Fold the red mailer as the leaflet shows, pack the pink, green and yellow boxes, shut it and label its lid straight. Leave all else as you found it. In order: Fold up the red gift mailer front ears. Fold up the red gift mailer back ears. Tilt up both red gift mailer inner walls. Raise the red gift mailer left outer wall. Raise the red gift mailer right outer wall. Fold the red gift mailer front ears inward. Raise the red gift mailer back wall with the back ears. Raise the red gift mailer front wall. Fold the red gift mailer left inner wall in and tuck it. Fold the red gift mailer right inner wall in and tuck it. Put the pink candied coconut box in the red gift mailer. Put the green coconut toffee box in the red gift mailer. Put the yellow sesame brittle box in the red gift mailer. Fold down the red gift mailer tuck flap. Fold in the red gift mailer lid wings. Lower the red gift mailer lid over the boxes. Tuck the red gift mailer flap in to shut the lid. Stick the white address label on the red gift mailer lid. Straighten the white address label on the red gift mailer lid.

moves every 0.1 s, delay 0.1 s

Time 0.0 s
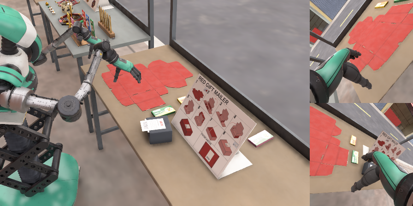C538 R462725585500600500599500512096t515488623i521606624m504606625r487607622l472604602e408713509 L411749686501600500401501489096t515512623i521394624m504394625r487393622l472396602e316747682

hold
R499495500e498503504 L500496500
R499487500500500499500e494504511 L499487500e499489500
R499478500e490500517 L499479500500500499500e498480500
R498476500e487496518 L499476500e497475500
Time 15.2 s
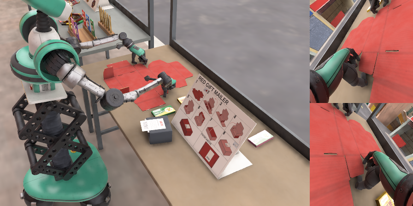C538 R513782635504599513522486597027t515517607i516575607m506544574r490541566l479539560e446732550 L474780713512599495409513539028t515483607i516425607m506456575r490460566l479461559e369738699

R498494504505500503500 L502492496495500497500t502498499
R498489503507500504500t503501499 L502488497493499496500
R497485504509500505500t504502498 L502485495491500495500t503497498
R496483506511500506500t505503498 L503484494489500495500t504497498
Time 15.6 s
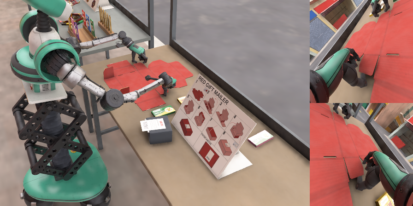C538 R513779636500598520522480595029t513516608i516575607m506544574r490541566l479539560e446732550 L474777713517598488409520537028t513484607i516425607m506456575r490460566l479461559e368739699

R495483508510500505500 L504483491490500495500t505496498
R493484511507500504500t506503498 L506484489493500497500
R492486515 L508487485496500498500t506497499
R490490518t507503499 L510490483
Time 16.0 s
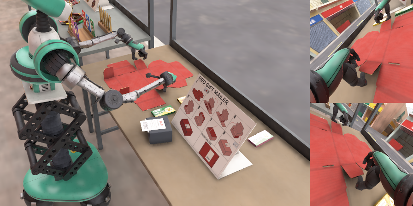C538 R512771637495595531523471593027t514518606i516575607m506544574r490541566l479539560e446732549 L475769711522595478411528535026t514481606i516425607m506456575r490460566l479461559e368739699

R489495521501500501500 L511495480
R488499523t506500500 L512499478
R487504524 L513503476
R486507525t503497502 L513506475t503503502
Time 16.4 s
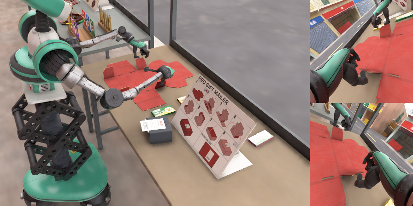C538 R509764644494595532523470592022t518523604i516575607m506544574r490541566l479539560e446732551 L478763704523595477411530535022t518478604i516425607m506456575r490460566l479461559e370738698

R486511526t502494502 L514509475
R487512526t500491503 L514511475t500508503
R489504526t498496501e499501510 L514506476t498505502
R487506522t497498501e498500511 L511506476t497503501
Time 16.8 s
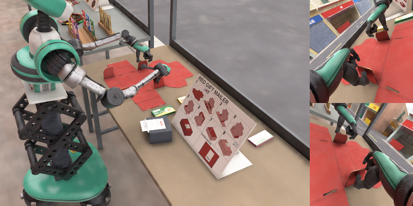C538 R504768655493595531524471593027t521517606i516575607m506544574r490541566l479539560e446733556 L484766694522595476411529534026t520482607i516425607m506456575r490460566l479461559e373740694

R488510520 L509511478t497501500
R490515517t498500500 L508515482t498500500
R493519514 L507519487
R495519511t498501500 L506519490t499499500e502500499
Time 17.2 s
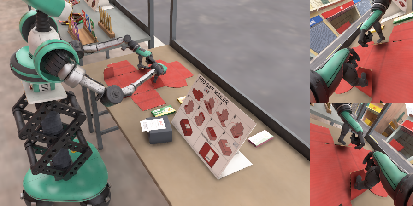C538 R499772662494595532524471593028t517516607i516575607m506544574r490541566l479539560e445734560 L488771686522595476411529534028t516483607i516425607m506456575r490460566l479461559e375740690

R497513506t499501500 L504513494e500499503
R498506502 L501506497e499499503
Rt500501500 Lt500499500
hold
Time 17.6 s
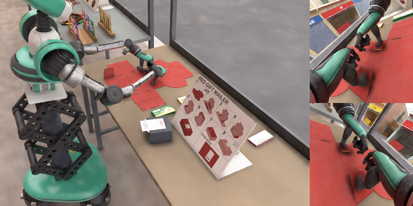C538 R498777665494595532524471593027t516517607i516575607m506544574r490541566l479539560e443735563 L489775684522595477411529534027t515482607i516425607m506456575r490460566l479461559e376740689

Rt500501500
hold
R502494497 L498493504
R504484492 L496484509t501499499
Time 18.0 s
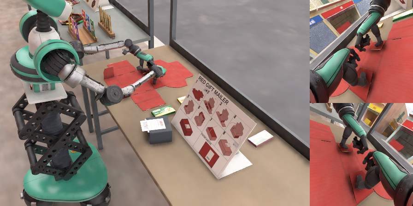C538 R498777665494595532524470593027t516518607i516575607m506544574r490541566l479539560e443735563 L489775683522595477411530534027t516482607i516425607m506456575r490460566l479461559e376740690

R508474484t501500500 L492474516
R511469478 L488469521
R515466471 L484466529
R518466464 L481467536
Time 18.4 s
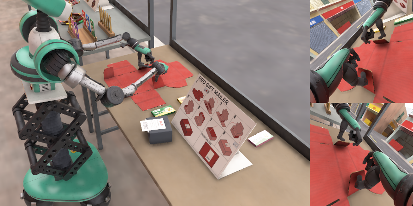C538 R502766658494595532524470592026t517518607i516575607m506544574r490541566l479539560e445733558 L485765691523595477411530534026t517481606i516425607m506456575r490460566l479461559e374739694

R509478455498500499500 L469478533501500501500t500501501
R493494448496500498500 L454493524504500503500
R481505444494500498500 L443505517506500504500
R478507443494500498500 L440506515506500504500
